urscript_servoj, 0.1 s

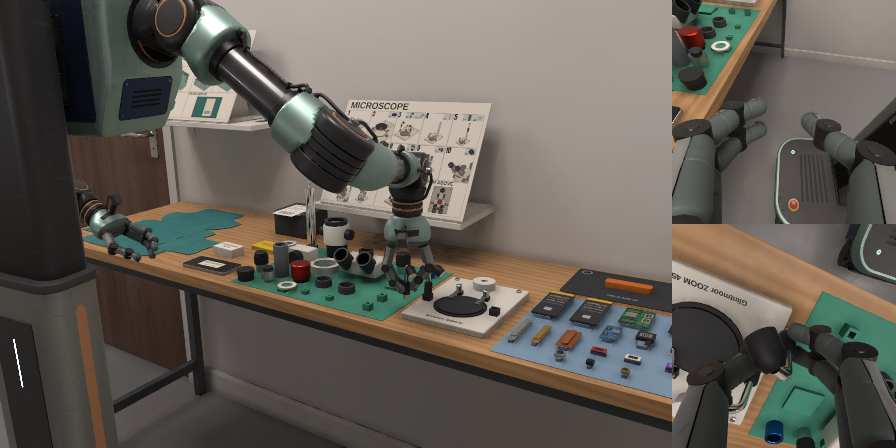R joints -17 55 98 54 -77 -102, 358 -488 69, 2 1 -100, -31 95 1, 7, tips 0 -13 145, 12 11 146, -12 11 146. L joints -36 17 115 77 -78 -7, 216 92 102, 0 -88 -47, -100 0 0, 30, tips 0 24 145, 12 -23 146, -12 -23 146. Torso joints 803. Base. Camera -748 -954 532, 84 47 -27, 48 -87 -3
servoj([-0.2899, 0.9642, 1.7065, 0.9468, -1.3375, -1.7788]) # right
rq_move(241) # right
set_thumb([0.000, -0.013, 0.145]) # right
set_index([0.012, 0.011, 0.146]) # right
set_middle([-0.012, 0.011, 0.146]) # right
servoj([-0.6287, 0.2906, 2.0084, 1.3477, -1.3632, -0.1277]) # left
rq_move(195) # left
set_thumb([0.000, 0.024, 0.145]) # left
set_index([0.012, -0.023, 0.146]) # left
set_middle([-0.012, -0.023, 0.146]) # left
set_torso([0.803])
set_base([0.000, 0.000, 0.0000])

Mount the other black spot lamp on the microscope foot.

servoj([-0.2759, 0.9915, 1.6488, 0.9796, -1.3231, -1.6499]) # right
rq_move(255) # right
set_thumb([0.000, -0.005, 0.142]) # right
set_index([0.012, 0.005, 0.144]) # right
set_middle([-0.012, 0.004, 0.144]) # right
set_index([0.012, -0.023, 0.147]) # left
set_middle([-0.012, -0.023, 0.147]) # left
set_base([0.000, 0.000, 0.0002])
